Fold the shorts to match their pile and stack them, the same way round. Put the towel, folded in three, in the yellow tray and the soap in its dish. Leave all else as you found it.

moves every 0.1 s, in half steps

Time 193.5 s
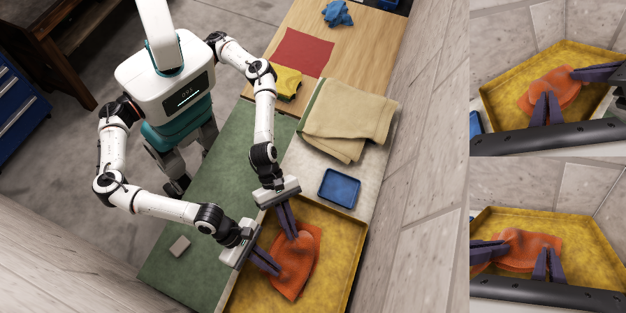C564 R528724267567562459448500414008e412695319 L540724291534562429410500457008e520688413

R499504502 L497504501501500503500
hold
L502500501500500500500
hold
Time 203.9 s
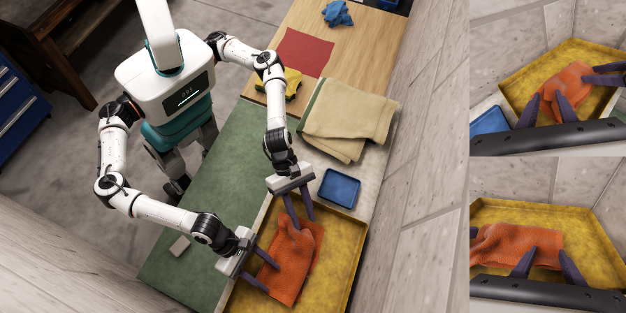C564 R524729263565565461448500414057e412698318 L549718298533565431410500457041e525685418

L477508450493506497500
L483518461493504497500
L493522475494502498500
L497524486
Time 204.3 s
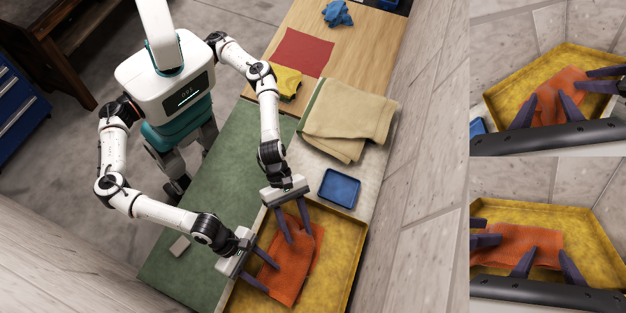C564 R524729262565565461448500414057e412698318 L545721289532561428409500460056e520690413

L500522489
L498522488
L498520488
L500518489
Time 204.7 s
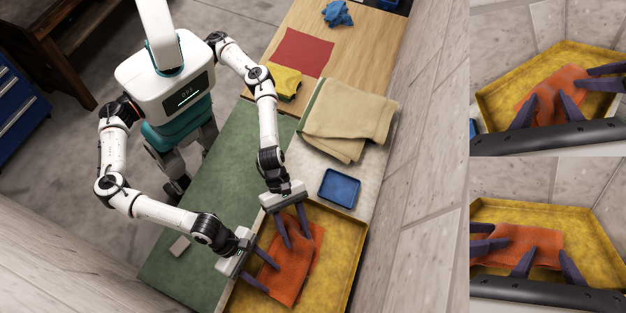C564 R524729262565565461448500414057e412698318 L544726287532561427409500460056e519693411

L502518490
L497516490
L499510493
hold
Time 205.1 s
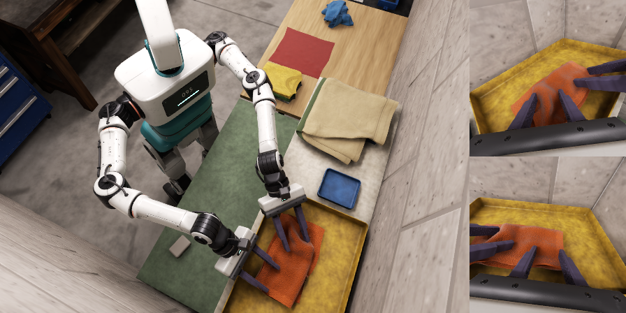C564 R524729262565565461448500414057e412698318 L544729285532561427409500460056e517695409

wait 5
L501504498
hold
hold
L501504498500500500506
L503504499
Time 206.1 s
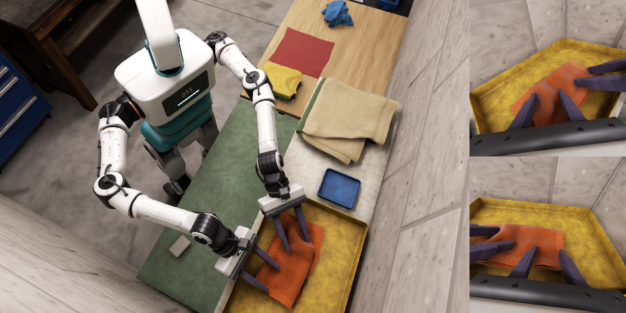C564 R524729262565565461448500414057e412698318 L544729285532560427409500459056e517695409

L504504500500500500512
L506504500
L507502503500500500518
L507502503
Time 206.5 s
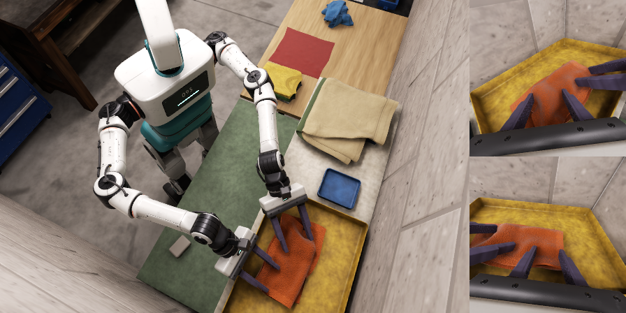C564 R524729262565565461448500414057e412698318 L545729286533560427409500459074e518695410

L508502501500500500506
L508504501
L508502501502500501506
L508502501
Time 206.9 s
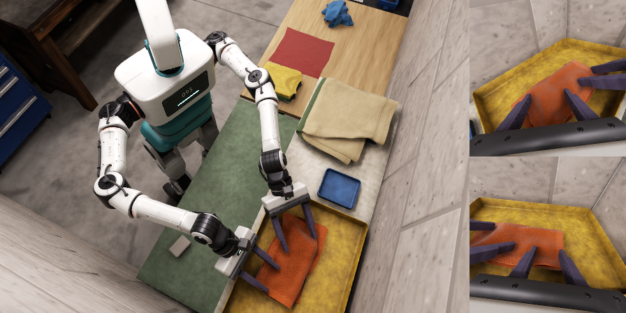C564 R524729262565565461448500414057e412698318 L547729287532560427409500460085e519695410

L506504502500500500506
L507502503
L508502501500500500506
L508502501
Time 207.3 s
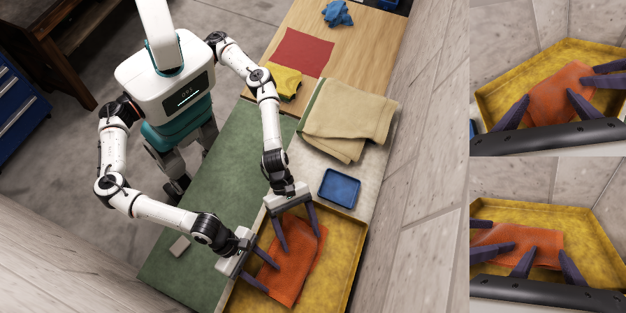C564 R524729262565565461448500414057e412698318 L548729287533560427409500460097e520695411

L508502501500500500506
L508502501
L506500502
L504500502
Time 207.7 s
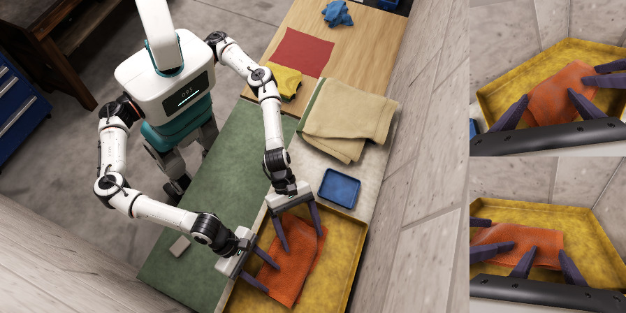C564 R524729262565565461448500414057e412698318 L549729288532560427409500460103e521695412

L504500500
L503502499
hold
hold
L502488501497498503500
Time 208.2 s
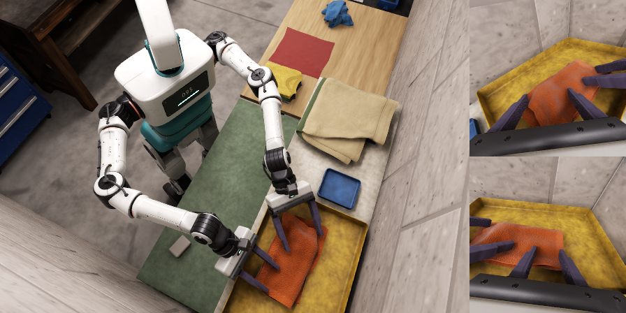C564 R524729262565565461448500414057e412698318 L550729288532560427409500460103e521695412

L505474504495496507490
L510462508493494506490
L513460510493492508460
L523470513493494508460
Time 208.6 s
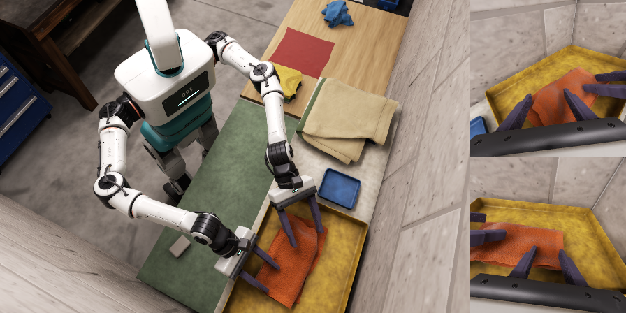C564 R524729262565565461448500414057e412698318 L552722290533558426411494455072e523692414

L530486516493496506460
L533504515495496502477
L528516511
L516526504
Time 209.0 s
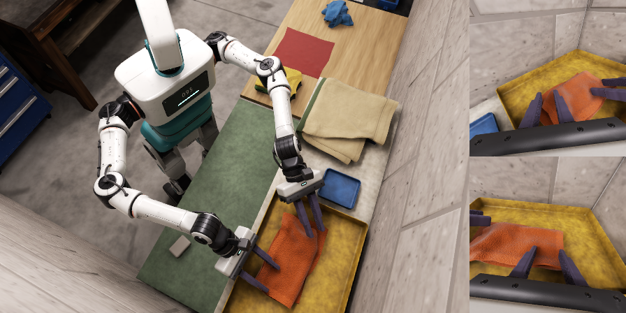C564 R524729262565565461448500414057e412698318 L558721293534556424412490453030e529691419

L509530499
L503530497
L502524496
L501520498
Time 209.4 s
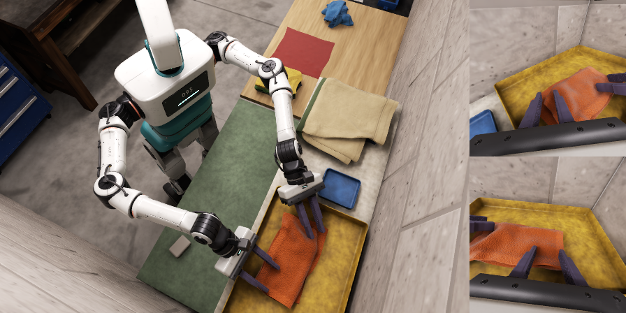C564 R524729262565565461448500414057e412698318 L559727293534556424412490453030e530693419

L499516497
hold
hold
hold
L500504500
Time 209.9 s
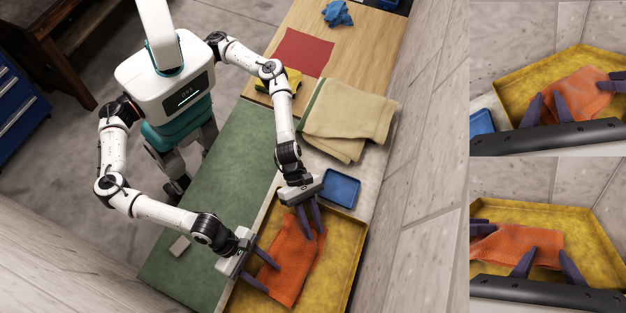C564 R524729262565565461448500414057e412698318 L559729293534556424412490453030e530694419

L500508500
hold
L503504499502500501494
L501502498
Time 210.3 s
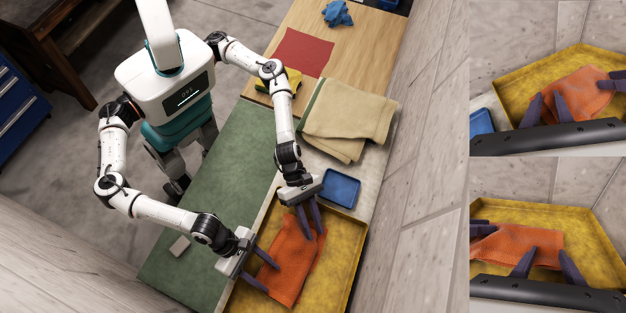C564 R524729262565565461448500414057e412698318 L559729293533556424412490453030e530694419

L499502497500500500488
L497502497
L495502496501500498495
L493502495
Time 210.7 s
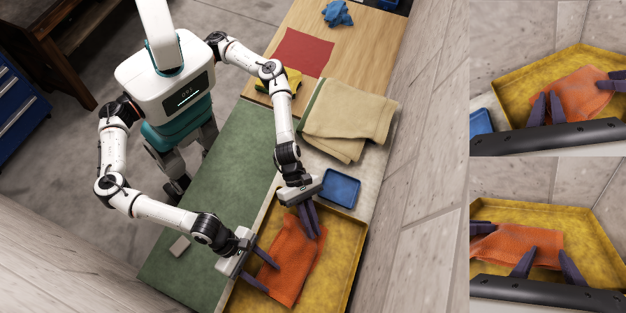C564 R524729262565565461448500414057e412698318 L558729292534556424412490454013e530694418

L493502495502500501493
L495502496502500501493
L495504496
hold
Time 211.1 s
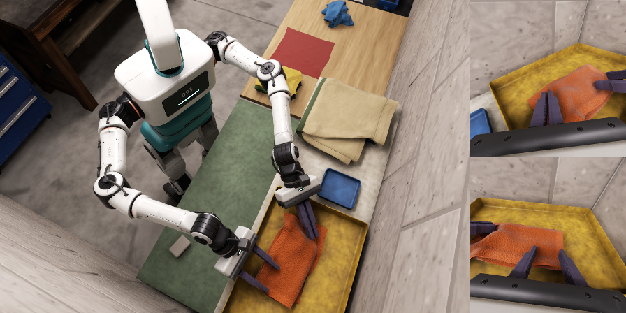C564 R524729262565565461448500414057e412698318 L557729292534556424412490453005e529694417

L497504497
L497506497500500500490
hold
hold
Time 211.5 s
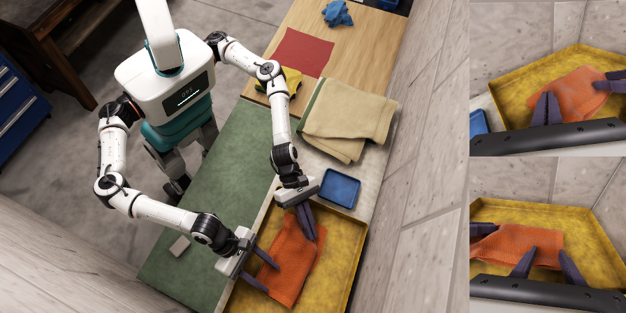C564 R524729262565565461448500414057e412698318 L556729291534556424412490453004e529694417

hold
hold
L504498500501500503500
L508492501
L514488503501502503500
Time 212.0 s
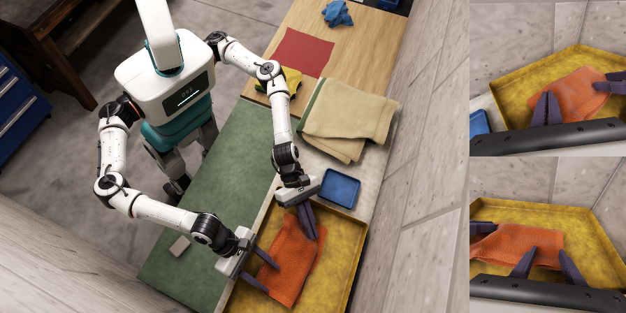C564 R524729262565565461448500414057e412698318 L557728292533556425412490453004e529694417

L521484506
L526488506
L527494507
L527498507
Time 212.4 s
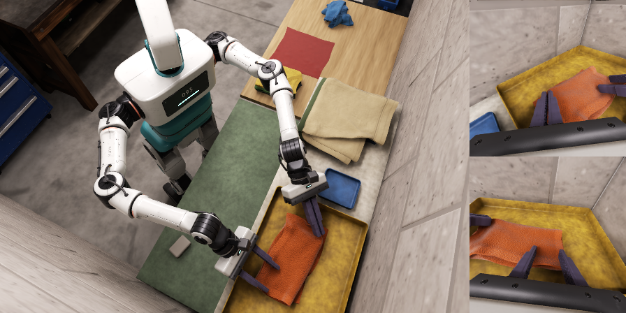C564 R524729262565565461448500414057e412698318 L562726293532557424412489454004e530694418

L529500508
L529502509
L527506509
L525508508
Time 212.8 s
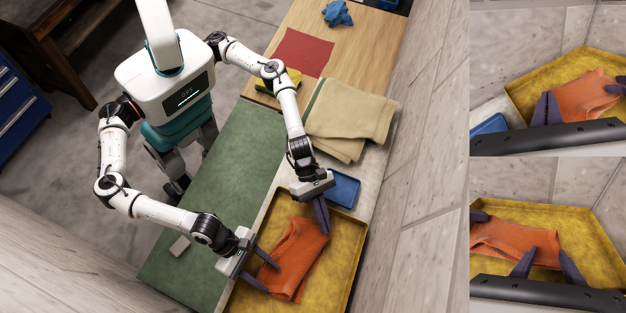C564 R524729263565565461448500414057e412698318 L567726295532557424412489455004e532695420

L521508506
hold
L511502505
hold
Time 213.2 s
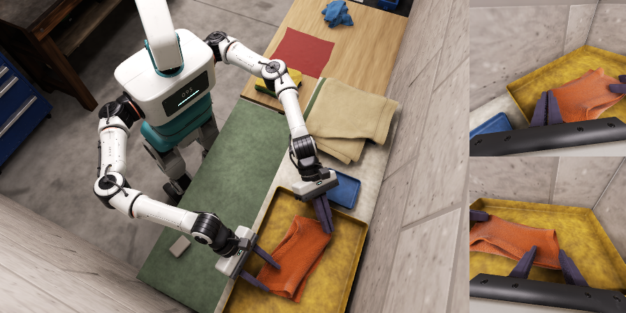C564 R524729263565565461449501414057e412698319 L569727295532557424412489455004e533696420

hold
L506506502501496498500
L504508502500494496510
L507506503500496496509
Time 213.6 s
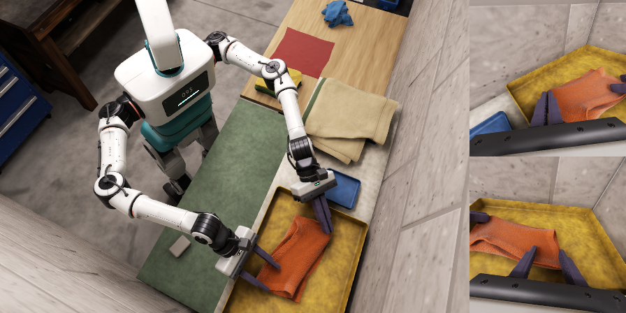C564 R524729263565565461449501414057e412698318 L569727295534556424412490453004e533696420

L513504505501498498518
L517504507
L511502505
R498500499 L506498502
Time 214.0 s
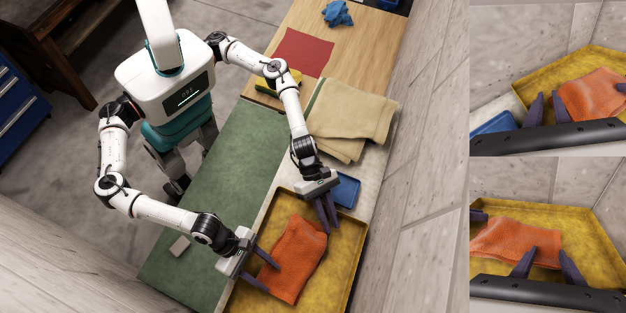C564 R524729263565565461448500414057e412698318 L572728297535556425412490453022e534696421

R498490499 L502494501
R496474500501502503500 L498480504
R493458501500504504500 L494466509
R488448508500504504500 L487454516
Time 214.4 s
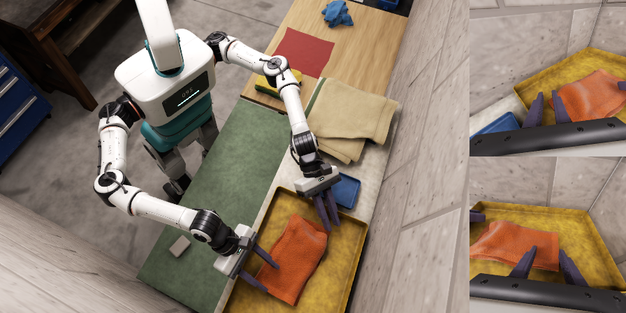C564 R523723263563567460447499415057e413695319 L571723298535556425412491453022e534694422

R487446512501504503500 L479446524502500501500
R484444513503504503500 L471444529510500497500
R483446515502504505500 L463444532519502495500
R482450517502504505500 L458448535521500496500
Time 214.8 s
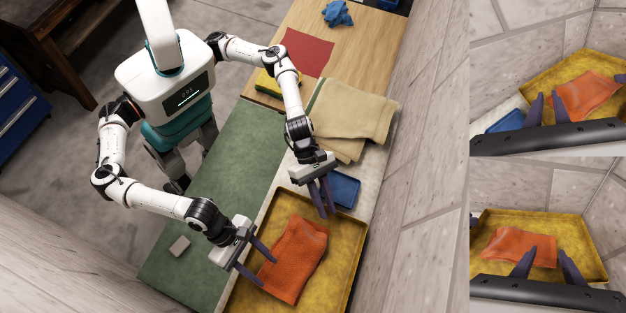C564 R519711266560569459444499417057e414689322 L564710305536562430412497453022e533685425

R482454517503506503500 L455454536518498499500
R483458515503506503500 L455462536514496502500
R484466513503504503500 L457466537514494503500
R482472512503504503500 L458472535511492505500
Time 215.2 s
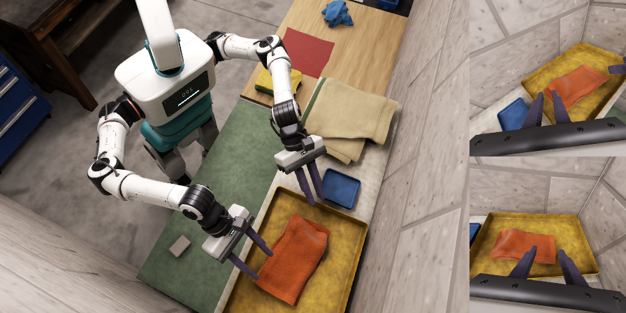C564 R515703269556572459441500419057e414683324 L554701313537569438414501449022e528677426

R481478510503504503500 L465478529509492506500
R489486506501502503500 L480488518505494504500
hold
hold
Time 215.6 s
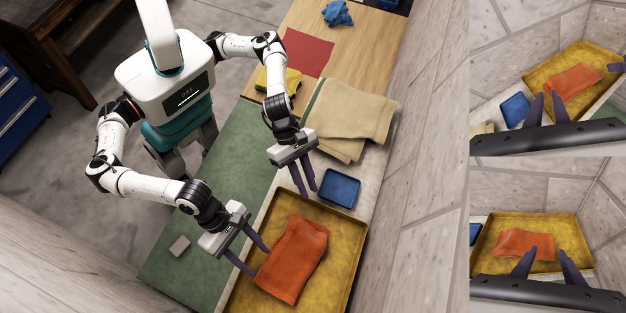C564 R513700270555573459440499420057e413681325 L551699316538572442416501446022e526673427

hold
R520510504499500497478 L501496539500498500500
R542520508498498495500 L502492581500494500500e542464582
R551524512495498496500 L504490601498494499500e543464597
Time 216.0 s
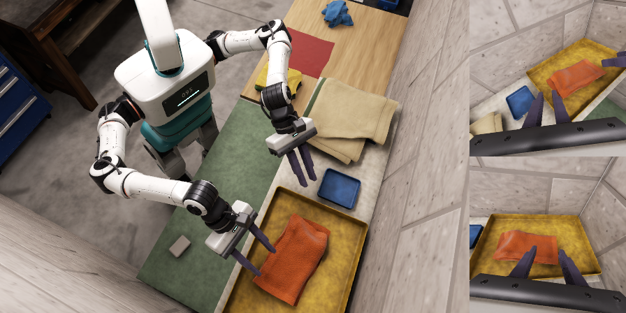C564 R519703271557571458441500419057e415682325 L551698327540571442417501444022e530669436

R549524511495498496500 L502492600499494502500e536474592
R548524509496498494500 L500492595499494502500
R547524506497498492500 L500490595500494500500
R549524507497498492500 L502492596502494501500
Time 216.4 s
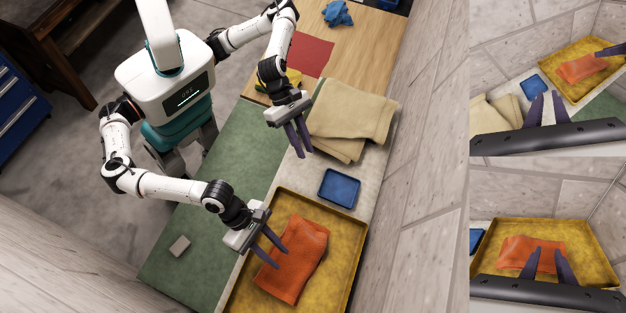C564 R530708273560567457442500419035e421685326 L551696348542570443420500440022e537665456

R548524509496498494500 L502492596502494501500
R545526507496498494500 L503500594502494501500
R542532504496498494500 L504506592502492501500
R540534503496496494500 L504508590502492501500
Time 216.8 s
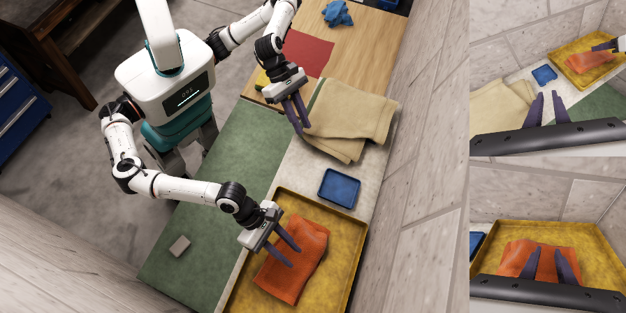C564 R540715275563564456443500418035e427689327 L551696369545571445423500436022e541666474

R538534502496496494500 L504508590502492501500
R538532502 L504510590500492500500e504516575
R535532504497498497500 L504510590500492500500e502520574
R526536504497498497500 L504510590502492501500e502526570
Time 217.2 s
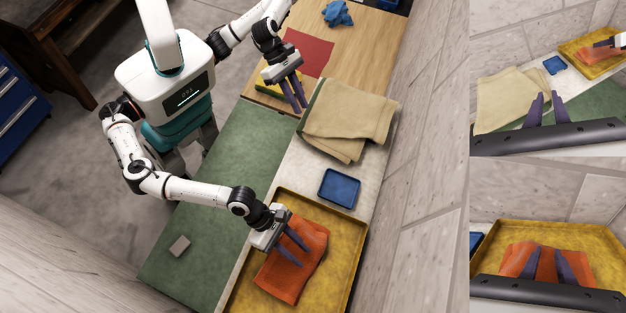C564 R548722275566561456445500417035e432694328 L552698389548570448427500432022e543670490

R513540499 L503510588502492501500e501530567
R505532498 L503510588502492501500e507542561
R500524500 L503508583502494501500e510550549
L503506551502496501500
